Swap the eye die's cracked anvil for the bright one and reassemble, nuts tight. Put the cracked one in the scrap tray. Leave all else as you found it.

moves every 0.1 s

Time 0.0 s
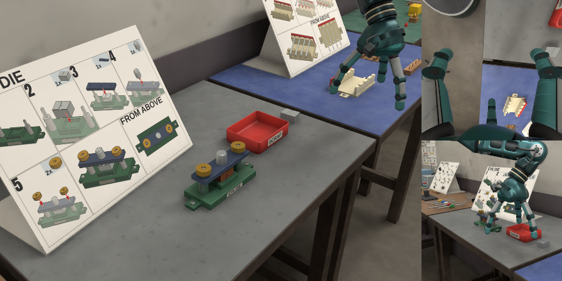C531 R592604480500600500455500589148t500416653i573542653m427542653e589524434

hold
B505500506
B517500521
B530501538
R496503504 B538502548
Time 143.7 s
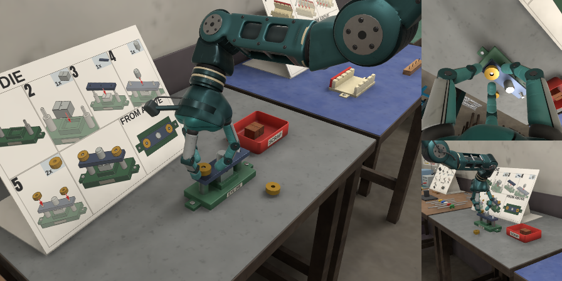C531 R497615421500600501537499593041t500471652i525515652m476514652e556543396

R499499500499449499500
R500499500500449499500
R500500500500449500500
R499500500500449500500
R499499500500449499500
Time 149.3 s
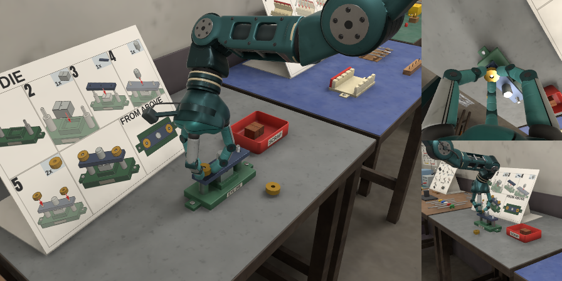C531 R497617421501600500543500590022t500480650i516509650m483510651e552540399

R501500500501551501500
R501499500501552502500
R501499500501550502500
R501499500501542501500
R501499500501532501500t500530481i465479470m536478468
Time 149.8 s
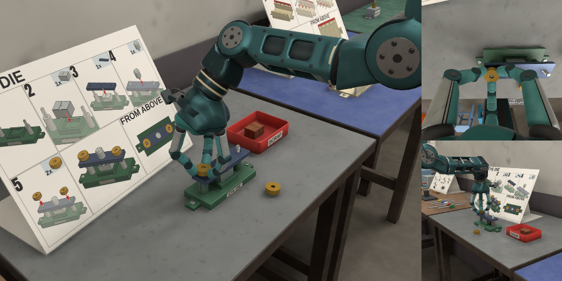C531 R497617421501600499596500526022t500480650i516509650m484510651e565547388

R501499500501518501500
hold
hold
hold
Rt500516492i480488488m521487487
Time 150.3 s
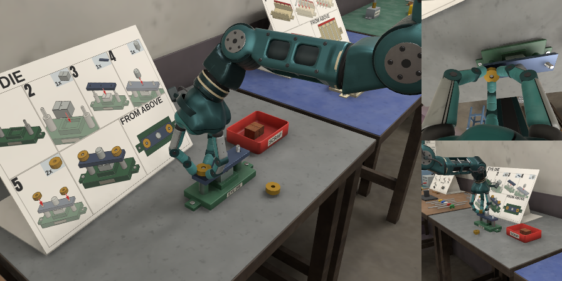C531 R497617421500600499599500516022t500480650i516509650m484510651e567548386

R501498500t500501500i499500500m501500500
R501497500501499500500t500499500i501500500m499500500
R501497500501496500500t500499500i501500500m499501500
R500497500500487500500t500499499i501500499m499501499
R500496500500477500500t500499499i501501499m499501499
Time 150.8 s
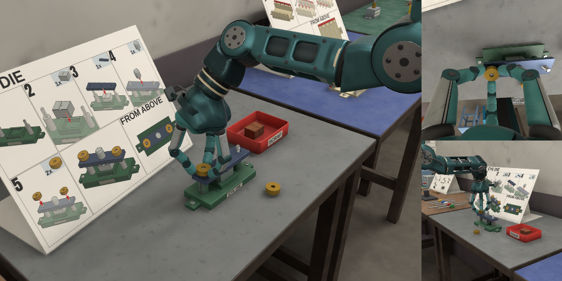C531 R497616421500600500595500530028t500477651i519511651m481511651e566548387

R500497501500464500500t500497499i502501499m497502499
R500498501500453500500m498501500
R499498501500450500500i502501501m497502501
R499498500499449499500t500498501i503502501m497502501
R500499500499448499500t500498502i504502502m496502502
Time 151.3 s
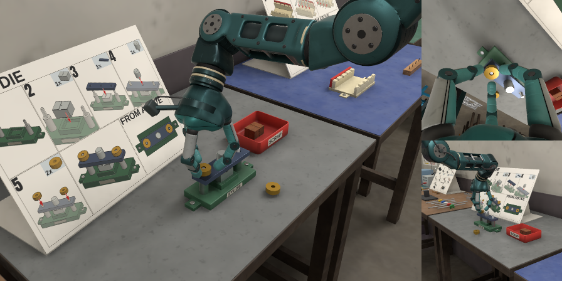C531 R497615421500600500538500593035t500473651i522513651m477513651e555542397

R500499500500448500500t500497502m497502501
R499499500500449500500
R499499500500449499500
R499500499500449499500i501501500
R500500499500449499500
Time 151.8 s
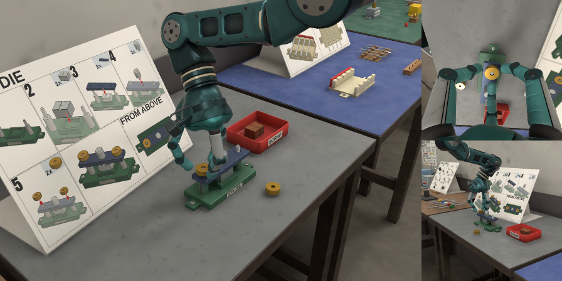C531 R497615421500600500445500583041t500471652i525514652m475514652e539532403

R500500500500448499500
R499499500500449500500
R499499499500449500500
R500500499500449500500
R500500499500449500500
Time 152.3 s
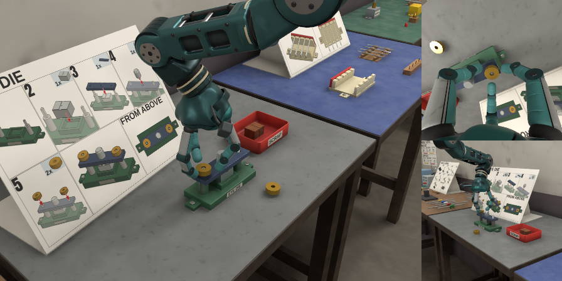C531 R497615421500600499400500501041t500471653i525515652m475514652e533529398

R500500499501448500500
R500500500501448500500
R500500500501449500500
R501501500500449500500
R501501499500449500500
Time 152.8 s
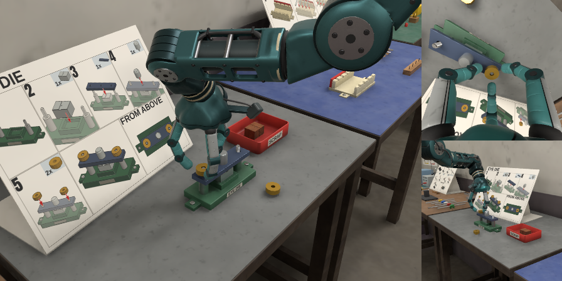C531 R497615421500600499443499418041t500471653i525515652m475514652e545540387

R500501499501449500500
R500502500501449501500
R501503500500449501500
R501503500500449500500
R500502500500450500500
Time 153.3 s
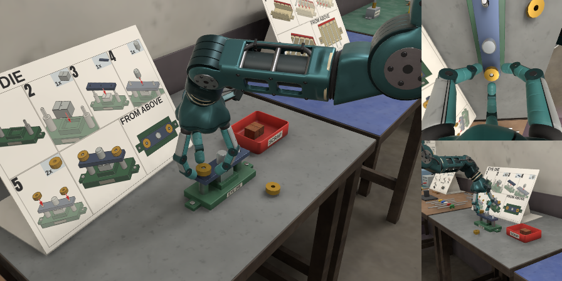C531 R497616421501600500535500406041t500471653i525515652m475514652e562547382

R500502500499451501500
R500502500499459501500
R500502500500468501500
R501502500500481501500
hold
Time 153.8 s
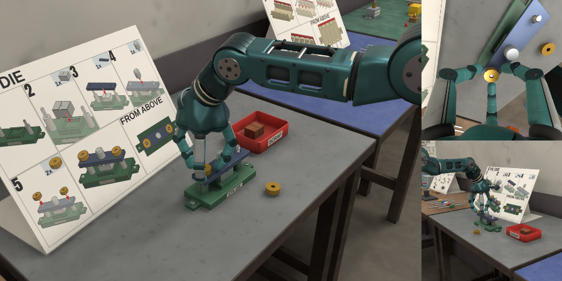C531 R497617421500600500581500442041t500471653i525515652m475514652e569549381

hold
hold
R500500500t500505500i496498500m504498500
R500500500500501500500t500511500i492495500m509495500
R500500500500502500500t500504499i496498499m504498499
R500500500500504500500t500515493i482489491m519489491
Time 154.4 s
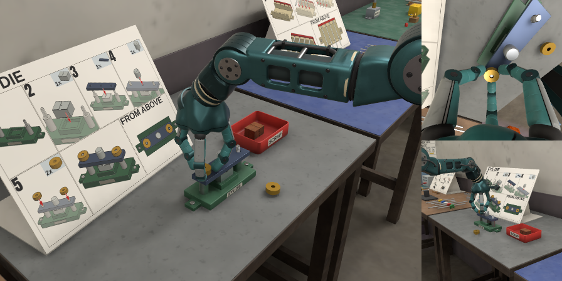C531 R497617421500600500580500440028t500477652i520511652m481511652e569549381

R500500500500514500500t500500499i498499500m500500501
R500500500500525500500t500501500i500500501m501499500
R500499500500536500500t500514494i484491492m518490490
R500500500500544499500t500527485i468482477m533481475
R500500500500550499500t500534478i462478467m539477466
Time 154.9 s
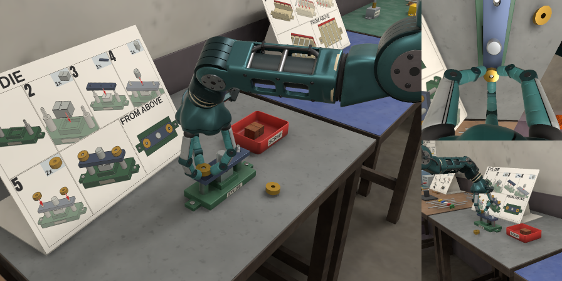C531 R497617421500600500531499405023t500480651i516510651m483510651e564548381

R500500500500553500500t500532479i464479469m538478467
R500499500500553500500
R500499500500553500500
R500499500500553500500t500531481
R500499500500554499500
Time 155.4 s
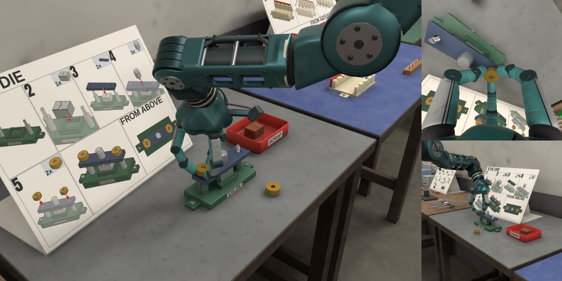C531 R497617421499600500436499423022t500481650i516509650m483510651e548541386

R499499500500554499500
R500499500500553500500
R500499501500553500500
R500499501499554500500
R500499501499554500500
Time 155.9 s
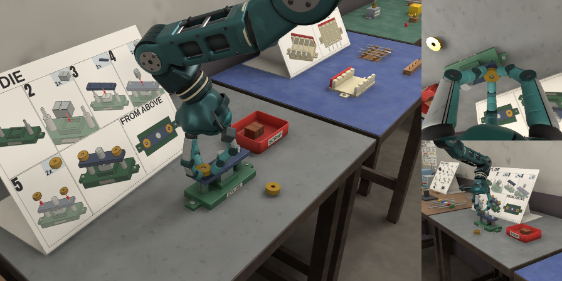C531 R497617421500600500401500513022t500481650i516509650m483510651e532529397

R500499501500553500500
R500499501500553500500
R500499501500554501500
R501499501500554501500
R501499501500554501500
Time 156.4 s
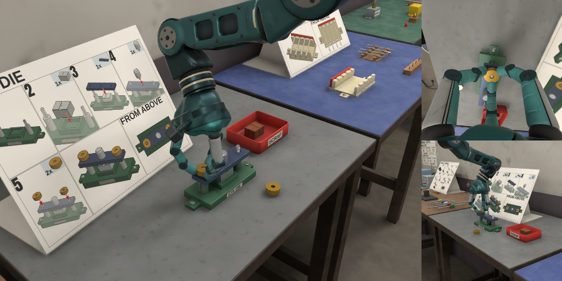C531 R497617421501600501458500591022t500481650i516509650m483510651e537529404

R501499501500554501500
R501499500500553501500
R501499500500549501500
R501499500500544502500
R501499500501537502500
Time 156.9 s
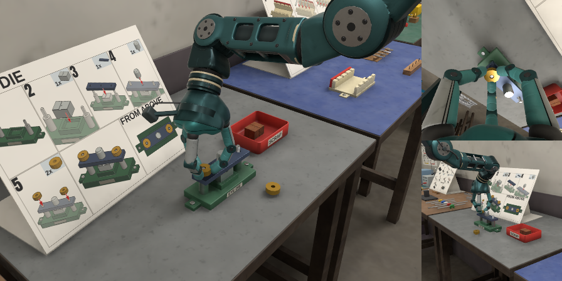C531 R497617421501600499545500589022t500481651i517510650m483510651e553541399

R501499500501531501500
R501499500501524501500
R501499500500518501500
R501499500500511501500
hold
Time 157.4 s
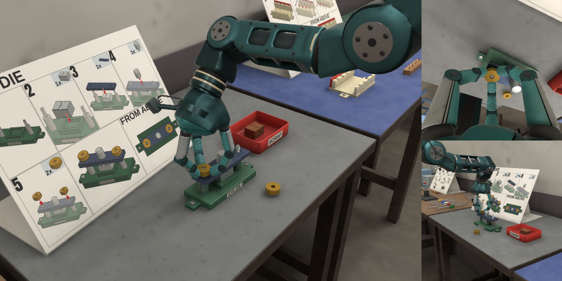C531 R496617421500600499571501571022t500481650i517510650m482510651e559544394

hold
R502499500501507500500
R502499500501514500500t500529482i463480469m538478467
R502499500501518501500
R501499500501518501500
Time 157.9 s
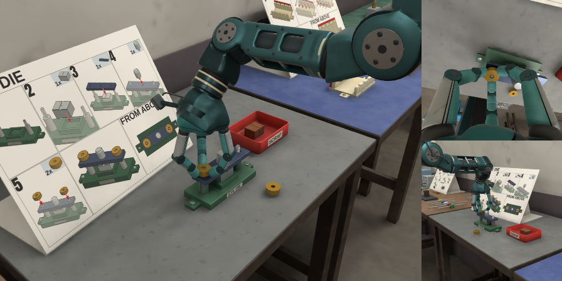C531 R497617421500600499583500556021t500481651i517510650m484509650e561546392

R501499500501512500500
hold
Rt500530481i463480468m537479468
hold
R501499500501503501500
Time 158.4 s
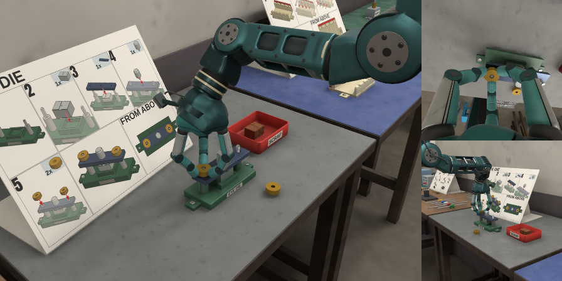C531 R497617421501600499586500551021t500481650i517510650m484509650e562546391

R501499500501508501500
R501499501501514500500
R501499500501519500500
R501499500501519501500
R501499500501513501500
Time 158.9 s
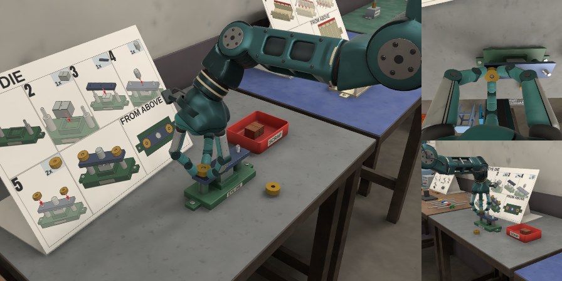C531 R497617421500600499596500529021t500481650i517510650m484510650e565547388

hold
hold
R501499500501502500500t500523487i470484478m530483478
R501498500t500508496i488494494m511494494
R501497500501501500500t500499500i500500501m500500501
R501496500501498500500t500499500i501500500m499501500
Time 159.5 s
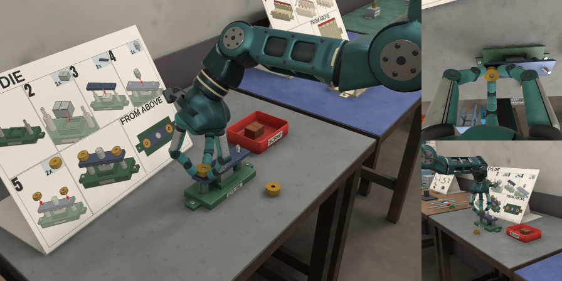C531 R497617421501600500596500528025t500478651i519511652m482510651e566548387

R500496500500489501500t500499500i501500500m499501500
R500497501500478501500t500499499i501500499m498501499
R500498501501464500500t500496500i503502499m495503500
R500498501500453500500t500493501i505503500m494503501
R500498501500449500500i505503501
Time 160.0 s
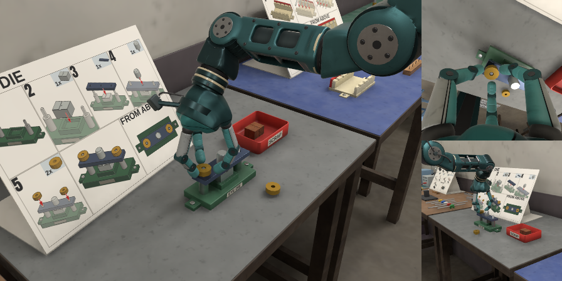C531 R497616421500600500562500579036t500473652i523513651m477513651e560545393

R499498501500449500500m497502501
R499499500500449499500
R499499500500448499500
R500499499499448499500
R500499499499448499500
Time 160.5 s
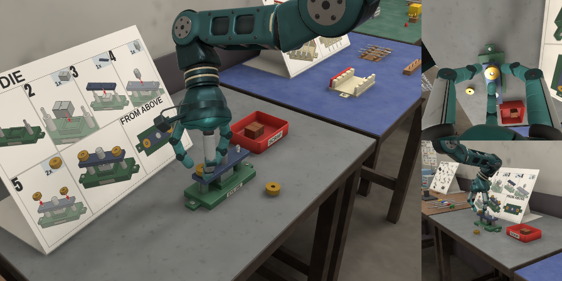C531 R497615421500600500469500595041t500471652i525514652m475514652e544535402

R499499500500448500500
R499500500500449500500m499501500
R500500500500449500500
R500499500501448500500
R500499499501448500500
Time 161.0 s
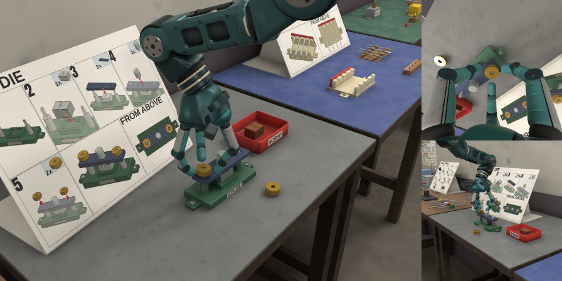C531 R497615422499600500404499528042t500471652i525514652m475515652e533528400

R500500499500448499500
R500500499500448499500
R499500500501450500500
R500500500501458500500
R501499499500468500500
